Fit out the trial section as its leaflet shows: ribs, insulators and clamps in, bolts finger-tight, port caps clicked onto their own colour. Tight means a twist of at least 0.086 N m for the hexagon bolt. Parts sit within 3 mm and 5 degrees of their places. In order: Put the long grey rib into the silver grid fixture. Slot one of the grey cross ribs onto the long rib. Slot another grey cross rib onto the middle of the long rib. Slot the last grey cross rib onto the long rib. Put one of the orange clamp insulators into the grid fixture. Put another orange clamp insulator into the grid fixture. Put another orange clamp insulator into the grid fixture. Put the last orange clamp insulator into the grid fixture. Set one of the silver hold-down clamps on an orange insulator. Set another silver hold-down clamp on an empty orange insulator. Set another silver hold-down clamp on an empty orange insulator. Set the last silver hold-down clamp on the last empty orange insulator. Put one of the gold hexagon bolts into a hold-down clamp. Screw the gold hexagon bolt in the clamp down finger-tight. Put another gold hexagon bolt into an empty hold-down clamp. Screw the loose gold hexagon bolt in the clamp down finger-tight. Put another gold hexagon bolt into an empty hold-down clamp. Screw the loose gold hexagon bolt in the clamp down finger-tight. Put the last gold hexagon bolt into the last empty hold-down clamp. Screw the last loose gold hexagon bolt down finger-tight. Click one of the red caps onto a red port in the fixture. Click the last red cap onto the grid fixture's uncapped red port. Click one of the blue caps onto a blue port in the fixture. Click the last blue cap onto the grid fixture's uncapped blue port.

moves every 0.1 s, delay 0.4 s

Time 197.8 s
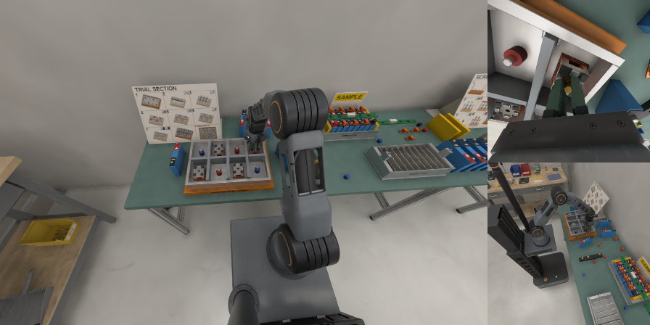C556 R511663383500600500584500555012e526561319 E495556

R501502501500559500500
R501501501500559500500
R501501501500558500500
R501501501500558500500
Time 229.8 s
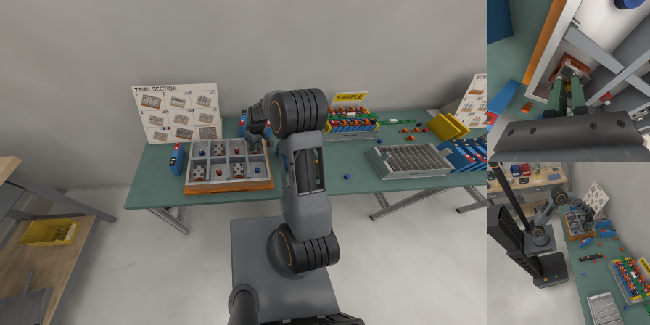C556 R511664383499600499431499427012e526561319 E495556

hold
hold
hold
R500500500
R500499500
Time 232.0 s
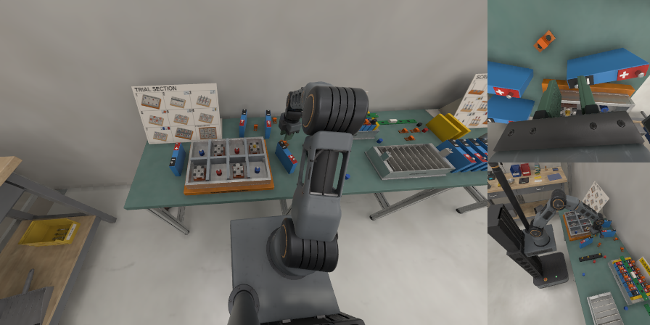C556 R551652389500600500541500409030e543558317 E495556

R540506505500464499500
R538515505500465499500
R535523505500469500500
R525527504500478500500
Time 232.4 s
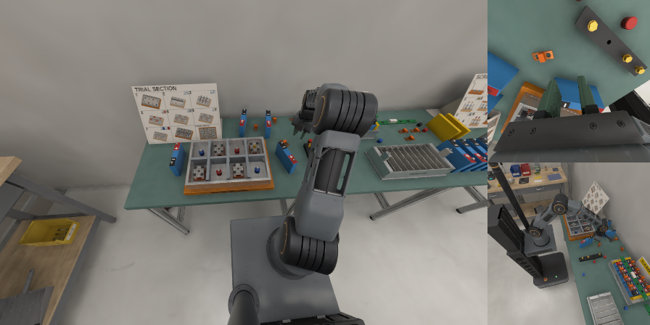C556 R567652392500600500581500441030e551562319 E495556

R514525502500488499500
R504516500
R501506500500499500500
R500501500
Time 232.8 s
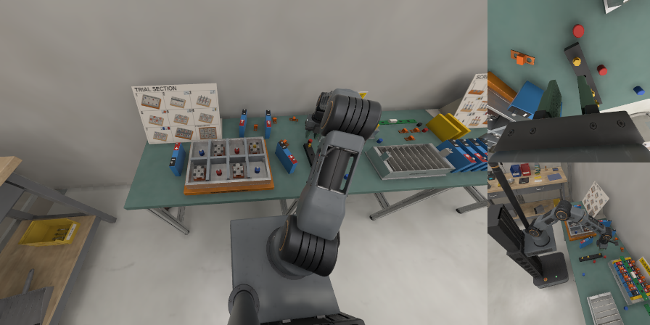C556 R583658394499600500599501486030e559569323 E495556

hold
hold
R499503500500496499500
R498508500500492499500
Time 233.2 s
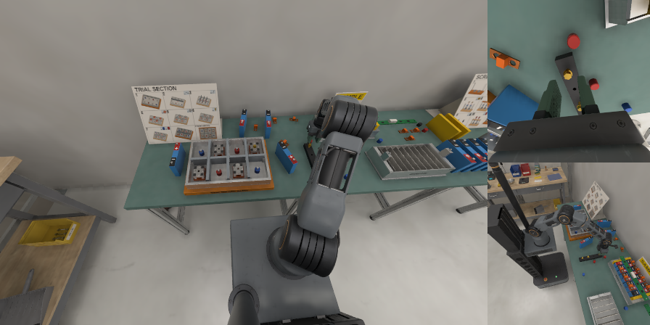C556 R587665394500600500600500497030e561573326 E495556

R498514499500492500500
R499517499501495500500
R500516500
R499514500500499500500
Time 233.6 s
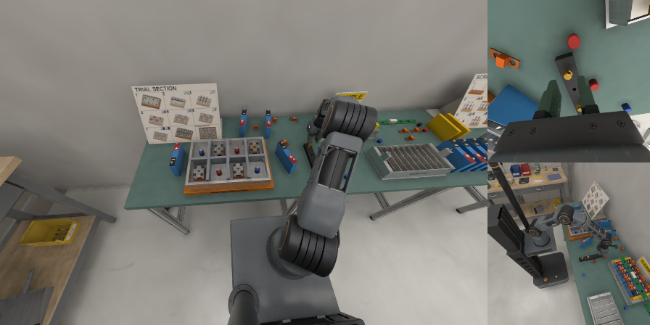C556 R587666394500600500600500499030e561573326 E495556

R500508500
R500503500
hold
R500500500500500500470
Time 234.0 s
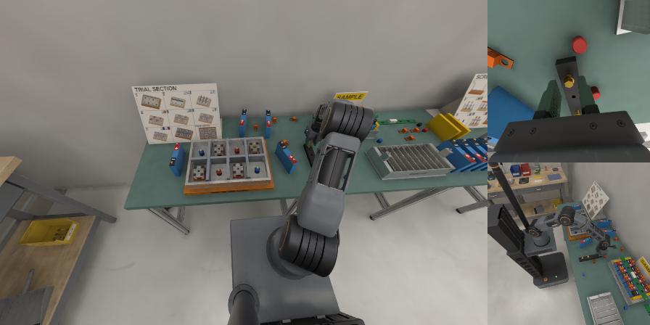C556 R586672394500600500600500507030e561576327 E495556

hold
hold
hold
hold
hold
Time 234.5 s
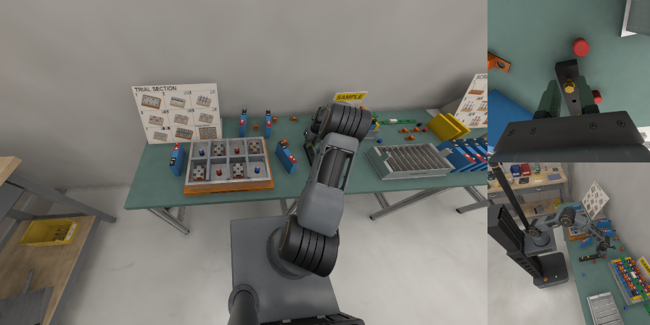C556 R586674394500600500600500508030e562577328 E495556

hold
hold
hold
hold
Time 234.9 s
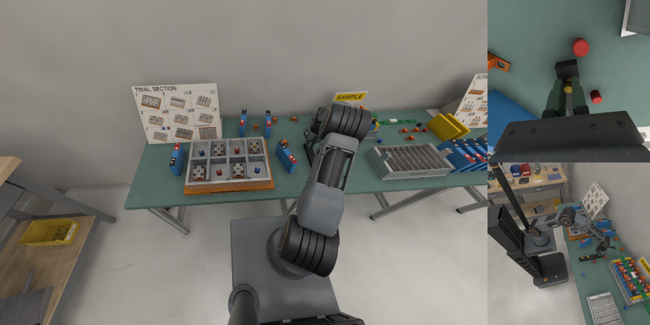C556 R586674394500600500600500508013e562577328 E495556

R500489500
R500476500
R499460500
R496451498500498500500
R486449494500490500500
R474455488500482500500
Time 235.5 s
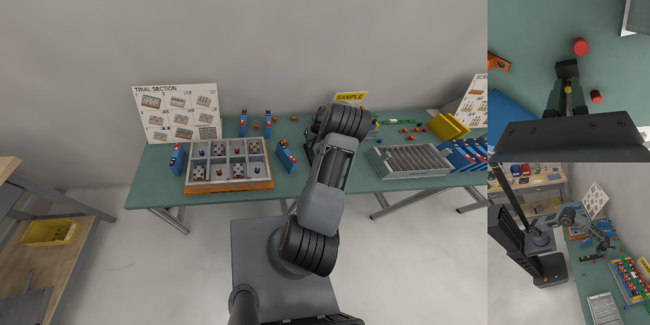C556 R586673394500600500600500508012e561576327 E495556

R462467483499474500500
R454480480499468500500
R450491478499465500500
R449496477499464501500
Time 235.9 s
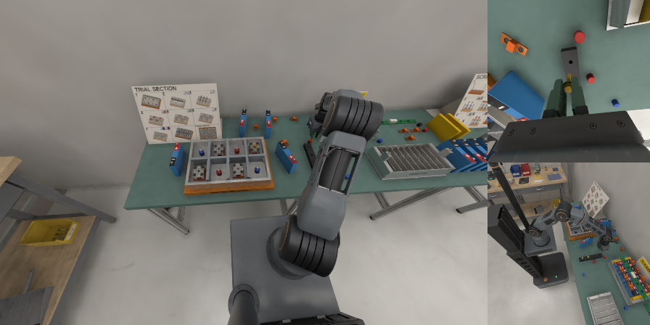C556 R584654393500600501599500514012e558566321 E495556

R449499477499464501500
R449500478500465500500
R449501478500465500500
R449501478499464501500
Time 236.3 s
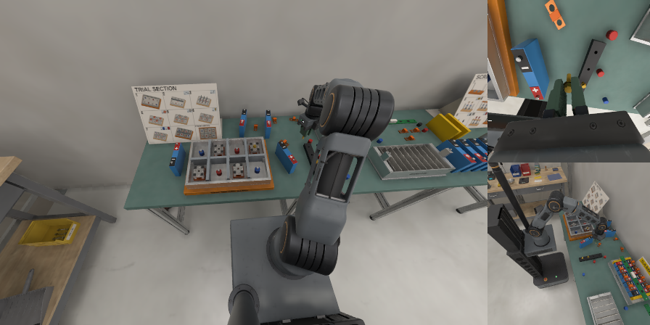C556 R566644385501600501584499554012e549555311 E495556

R450501478499465501500
R450500477499465500500
R450500477500465500500
R450500478500465501500
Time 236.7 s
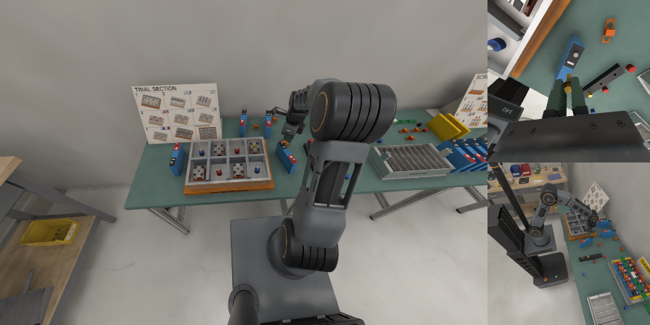C556 R545644375500600500547499588012e540548303 E495556

R449501478499465501500
R449502478499464500500
R450506478500465500500
R452510479500466501500
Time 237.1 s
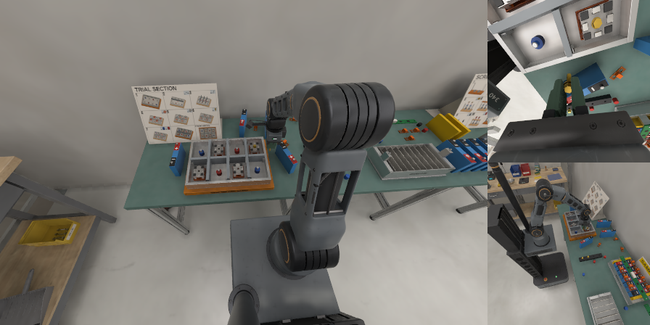C556 R524644365500600500497500600012e533545297 E495556

R461516483499473501500
R472520488499481500500
R484521494500489500500
R492517497500495501500
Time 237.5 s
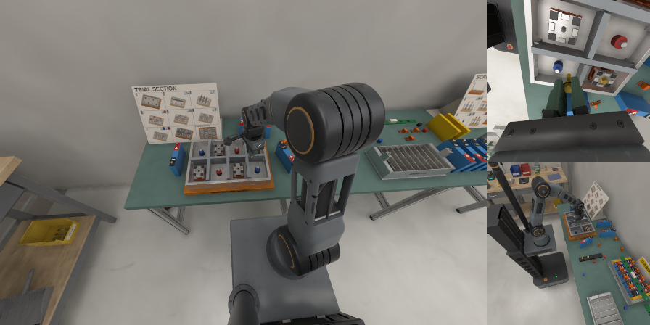C556 R503645356501600499448501586012e527544292 E495556

R498510499500498501500
hold
hold
R500500500
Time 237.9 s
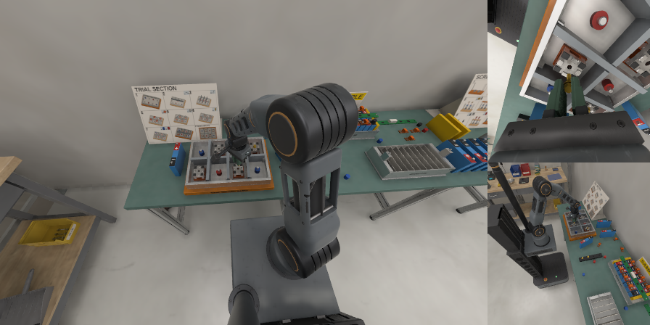C556 R491652350501600499425501566012e521546295 E495556

hold
R500501500499500499500
R501502500
R501504500
R501505500
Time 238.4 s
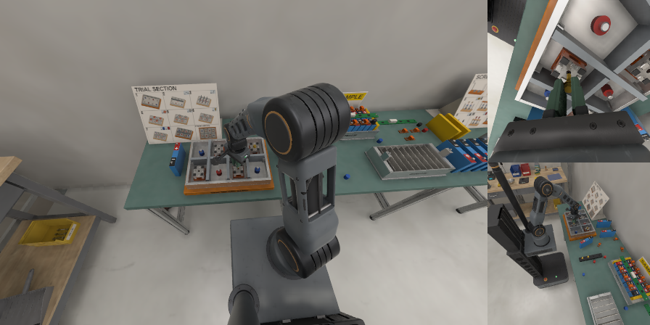C556 R490655350500600499424501565012e520547296 E495556

R500506500
R500506500
R500506500
R500506500
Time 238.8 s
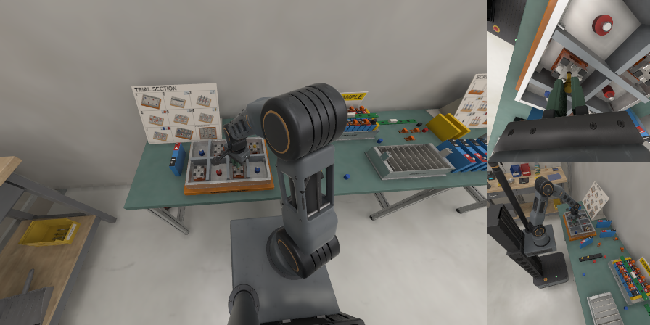C556 R491656350501600498424502565012e520547297 E495556

R500506500
R500505500
R500505500
R500506500
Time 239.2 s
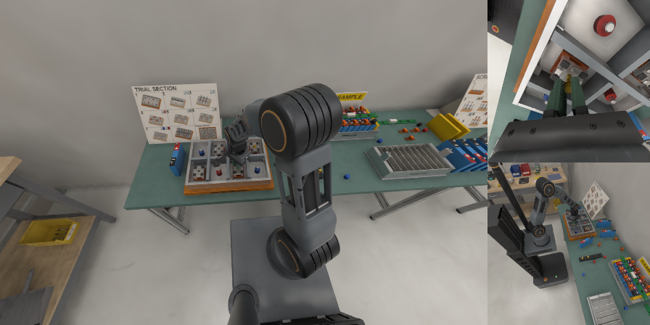C556 R491659350501600498424502565012e519548298 E495556

R500506500
R501506500
R501506500
R500504500
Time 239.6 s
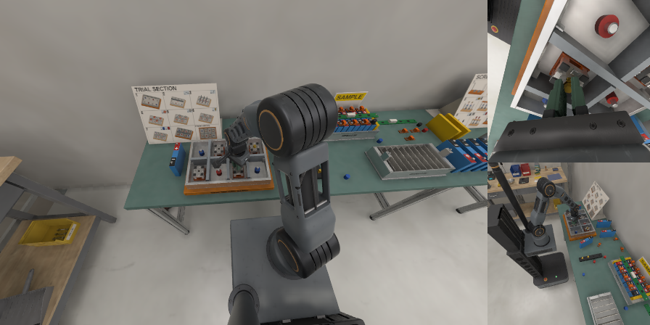C556 R491661350501600498424502565012e518549300 E495556

R500500500
hold
hold
hold
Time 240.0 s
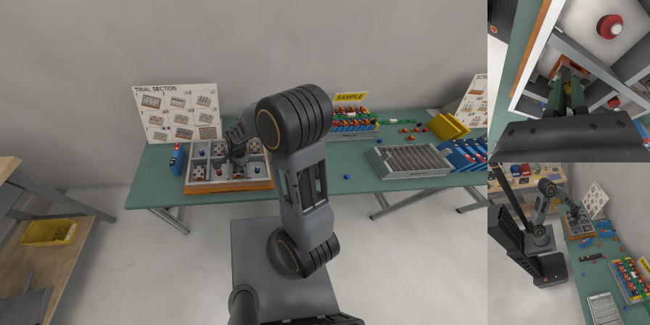C556 R491663350501600498424502565012e518550301 E495556

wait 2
R500500500500507500500
R500500500500516500500
R500500500500533499500
R500500500500548499500
R500500500501556499500
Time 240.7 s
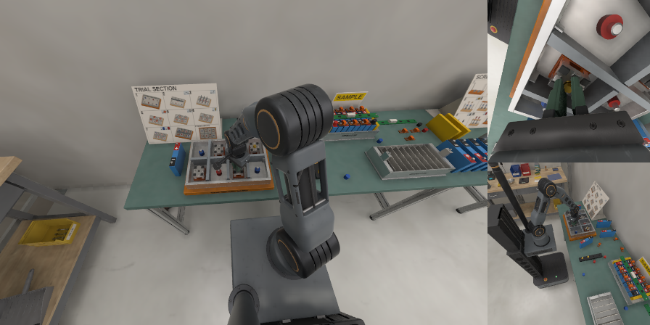C556 R491663350501600498424502565012e518550301 E495556

R500500500501557499500
R500500500500557499500
R500500501500557499500
R500500501501558499500
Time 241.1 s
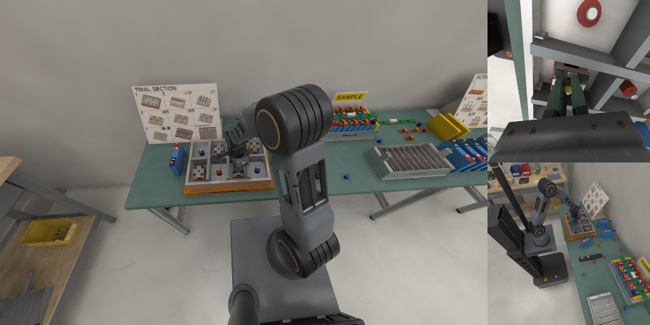C556 R491663350501600498459502591012e517550301 E495556

R500500501501558499500
R500500501501557499500
R500500501501558499500
R500500501501558499500
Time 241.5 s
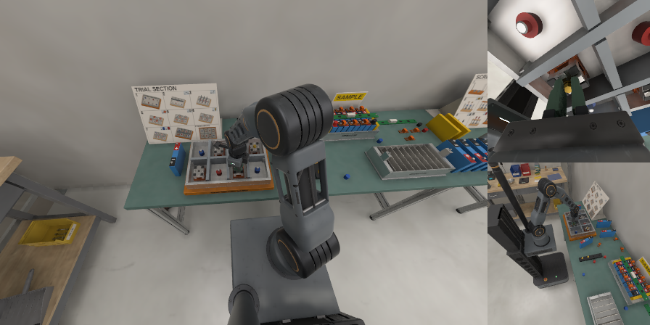C556 R491663350501600498540502592012e517550301 E495556

R500500501501558499500
R500499501501557499500
R501499501501557499500
R501499501501558499500
